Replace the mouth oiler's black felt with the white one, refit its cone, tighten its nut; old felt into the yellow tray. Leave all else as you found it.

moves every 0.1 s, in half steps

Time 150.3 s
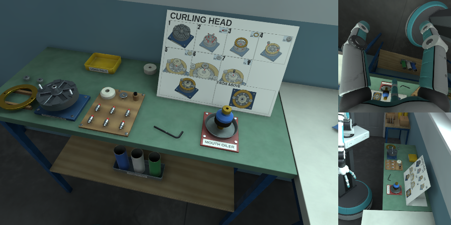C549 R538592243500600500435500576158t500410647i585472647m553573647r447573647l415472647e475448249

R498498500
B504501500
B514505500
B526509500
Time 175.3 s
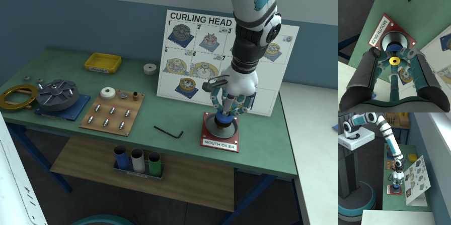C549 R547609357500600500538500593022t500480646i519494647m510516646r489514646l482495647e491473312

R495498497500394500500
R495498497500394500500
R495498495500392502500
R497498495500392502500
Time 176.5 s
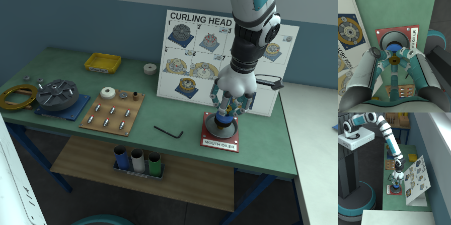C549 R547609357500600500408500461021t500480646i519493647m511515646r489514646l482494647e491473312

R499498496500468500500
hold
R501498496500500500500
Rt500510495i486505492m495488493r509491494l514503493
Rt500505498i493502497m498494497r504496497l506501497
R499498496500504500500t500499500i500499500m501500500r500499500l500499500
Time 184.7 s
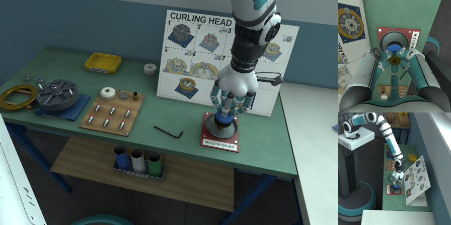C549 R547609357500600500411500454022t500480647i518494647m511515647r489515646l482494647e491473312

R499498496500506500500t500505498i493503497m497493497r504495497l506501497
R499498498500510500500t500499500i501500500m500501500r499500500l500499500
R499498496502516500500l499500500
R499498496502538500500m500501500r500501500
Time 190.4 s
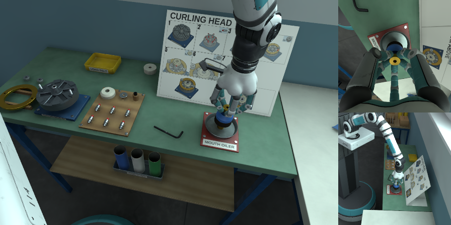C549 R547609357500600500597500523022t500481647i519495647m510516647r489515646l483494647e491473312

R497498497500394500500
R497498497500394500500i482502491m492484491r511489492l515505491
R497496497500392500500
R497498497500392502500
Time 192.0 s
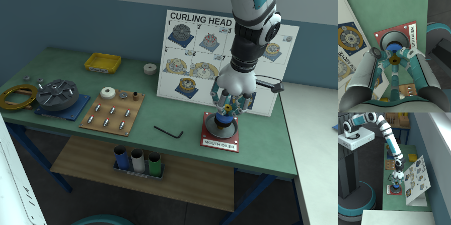C549 R547609358500600500403500477022t500480647i519493647m512515647r491515646l483495646e491473312

R499494496500460500500
R499492496500474500500
R501494496500484500500
hold
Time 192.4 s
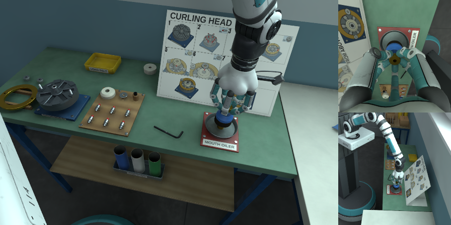C549 R547608357500600500411500455022t500480647i520493647m512515647r491515645l483495646e490472312

hold
R497480497
R490462500i482505490m490486491r508490493l514503492
R464452506
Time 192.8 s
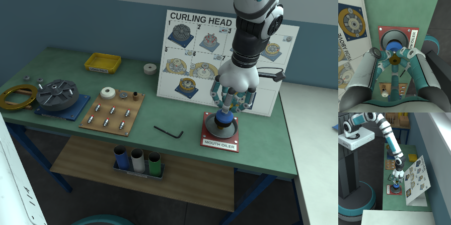C549 R546605357500600500411500455022t500480647i520493647m512515647r491515645l483495646e489470311

R435456515
R412476522
R404504524
R415540521
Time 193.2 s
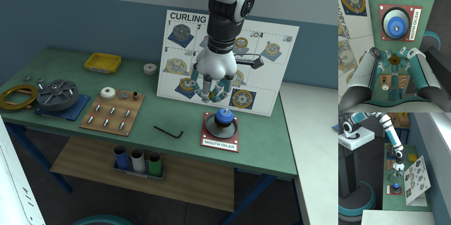C549 R529600362501600500411501455022t500480647i520494647m512515647r490514645l483494646e480462312

R437570516
R461592507
R479598501t501512494i482505490m490486491r508491494l513503493
R490588498
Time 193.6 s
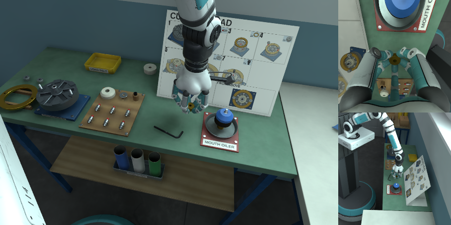C549 R519618365500600499411500455022t500480647i520494647m511515647r490514645l483494646e481471321

R497572497
R499550498
R500530498
R500512498
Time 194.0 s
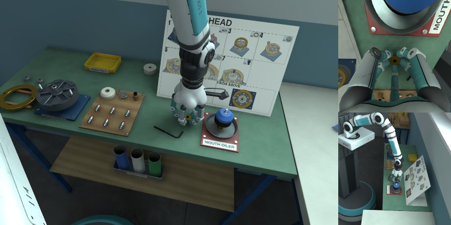C549 R519630365500600500411500455022t500480647i520494647m511515647r490515646l483494646e484480325

hold
hold
Rt501509496i486503493m492489494r506493496l510502495
R500498498500502500500t500503499i495501498m497496498r502498499l503501499
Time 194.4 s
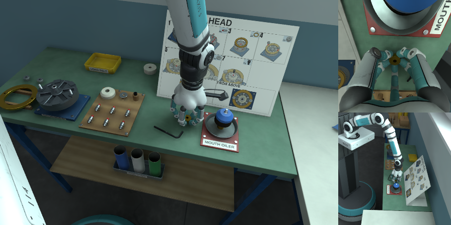C549 R519631365500600500411500455022t500480647i520494647m511515647r490515646l483494646e484480325

Rt500499500i501500500m501500500r500500499l499500500
R499498498500502500500m501500500r500500499
R499498498502504500500t500499499m501500499r500500499
Ri501500500m500501500r500501500l500500499
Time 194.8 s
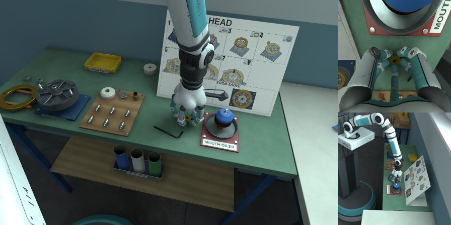C549 R519631365500600500410500457025t500478647i521494647m512517648r489516646l481494647e484480325

R501496496500502500500t500497500i503499500m501502500r499503500l497499500
R501490496t500493500i506497499m504506499r496506500l493497500
R500474498t500491500i508497499m506508499r494508500l490497500
R499456498t500490500i509496500m507509500r492509501l489497501
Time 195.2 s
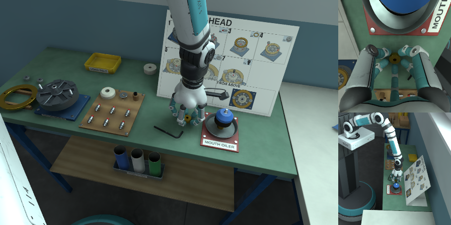C549 R519629365500600500409500458034t500473647i525492647m514520647r487520646l477492646e484478324

R501430496t500490500i510496500m507509500r492510501l489497500
R507406496500498500500t500490500i510496500m507509500r493510501l489497500
R525396491
R544402486500498502500i504499500r497503500
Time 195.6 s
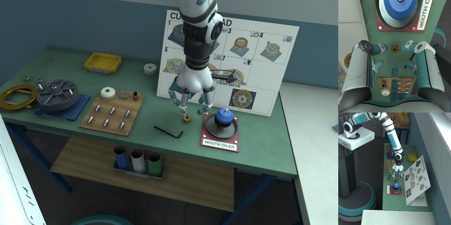C549 R521610364501600500410501457063t500460647i537488647m523532647r477532647l463488646e479466318

R571430478500498502500l498499500
R593464473
R600500470500498500500
R593528473
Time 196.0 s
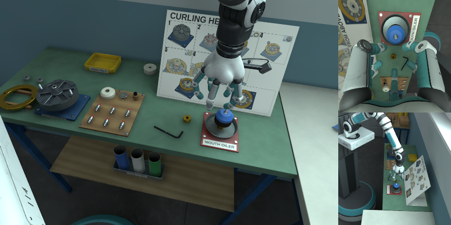C549 R539601359500600500410500456066t500459647i539487647m524533647r476533647l461487646e485466311

R558550483
R520560492
R500552498500498498500
R497540497
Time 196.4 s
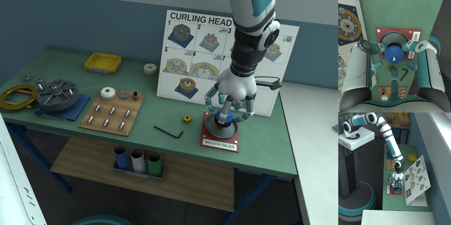C549 R547613357500600500411500455066t500459647i539487647m524533647r476533647l461487646e492476313

R499520498
R499506498
hold
hold
hold
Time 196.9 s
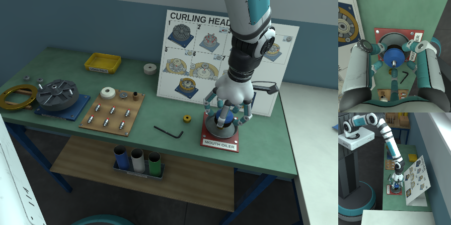C549 R547616357500600500411500455066t500459647i539487647m524533647r476533647l461487646e493477314

Rt500502500i498501500m499499500r502499500l501501500
Rt500505500i495502500m497496500r504496500l504502500
Rt500505500
Rt500505500i495501500m497496500r503495500l505501500
Rt500505500i495501500m497496500r503495500l505501500
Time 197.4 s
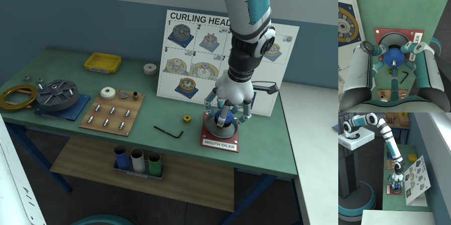C549 R547616357500600500411500455056t500464647i534489647m522530647r479529647l465489646e493477314

Rt500505500i495501500m497496500r503495500l505501500
Rt500501500i495502500m497496500r503496500l504501500
Ri500500499m497496500r501499500l500501500
Rt500504499i496501499m498498499r502497499l503501499
Rt500506498i494502498m497497498r504495498l505502498
R500496498m498497498
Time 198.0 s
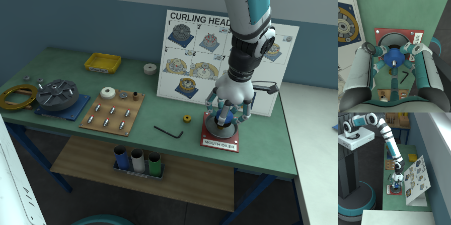C549 R547616357500600500411500455049t500466647i531490647m519526647r481526647l469490647e493477314

R499484498
R499470498
R499458498r503495497
R501452496
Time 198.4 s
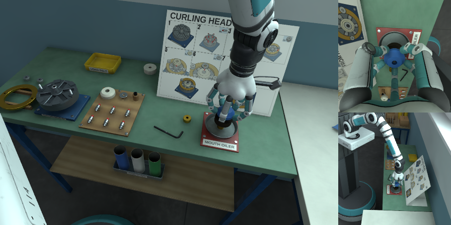C549 R547612357500600500411500455049t500467647i531490647m519526647r482526647l469490646e491474313

R514442495
R535438492500502500500
R563452486500506500500
R585474481500508500500
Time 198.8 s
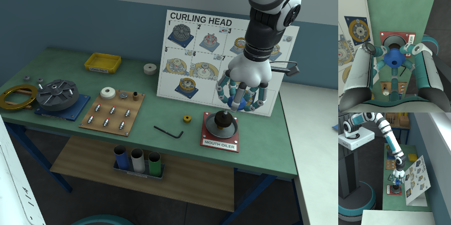C549 R552600356500600500410500456049t500467647i531490647m519526646r481526646l469490646e491471309

R593502479500508500500
R591524479500508500500
R572552482500508500500
R552576488500508500500
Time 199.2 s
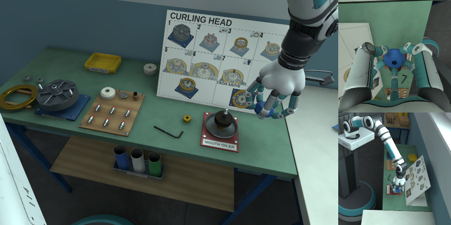C549 R573604352500600500407500462049t500467647i531490647m519526646r481526646l469490646e501483308

R529590492500510498500
R514594495500508498500i494501498r503495499l505500499
R503582497500506498500
R500566498
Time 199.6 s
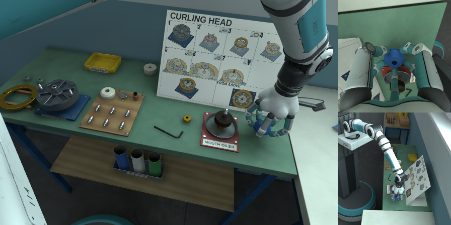C549 R577624351499600500405499468049t500467647i531490647m519526646r481526647l469490647e507499309

R498542500
R498526500
R498512500
hold
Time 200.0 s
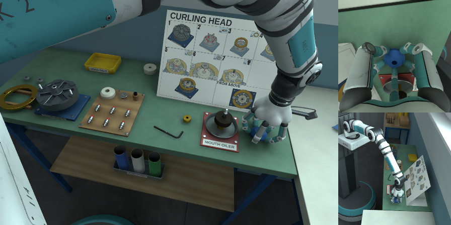C549 R577631351500600500405500468049t500467647i531490647m519526646r481526647l469490647e508505310

R499498498
hold
Rt500504499i496501499m498497499r502496499l504501499
R499498498500502500500t500501500i498500500m499499500r501499500l501500500
Rt500499500i501500500m500501500r500501500l499500500
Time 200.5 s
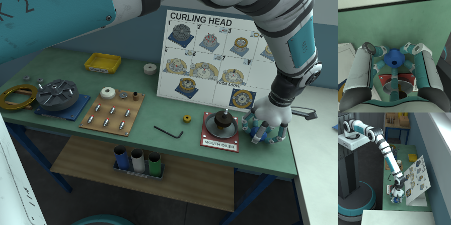C549 R577631351500600500405500468049t500466647i532490647m519526647r481526647l469490647e508505310

R499498498500504500500m501501500
Rt500499500i501500500r499501500l499500500
R498498500500502500500t500499500m501501500l499499500
R498494500500502500500t500497500i503499500m502502500r498502500l497499500
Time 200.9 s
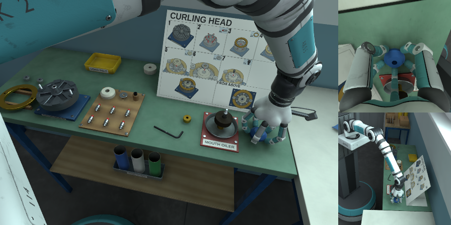C549 R577631351500600500405500470052t500465647i533490647m520527647r480527648l467489647e508505310

R499478498t500494500i506498500m504505500r495506500l494498500
R499460498
R499434498t500497499m502504500r497504499
R494414499i502499499m501502500
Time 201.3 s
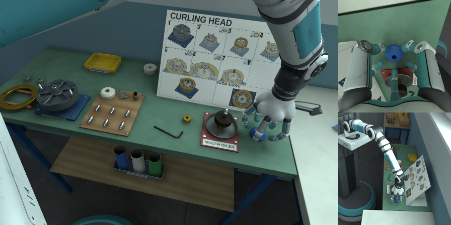C549 R577623351500600500404500471064t500459647i538488647m523532647r476533647l462488647e507498309

R483402502
R466404506500498500500
R442420511
R421444514
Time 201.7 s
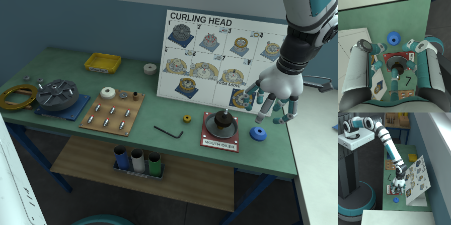C549 R570604353501600500405501470066t500459646i539487646m524533647r476533647l461487647e500481308

R404474516500498502500
R401500518
R419534514500498500500
R442558509
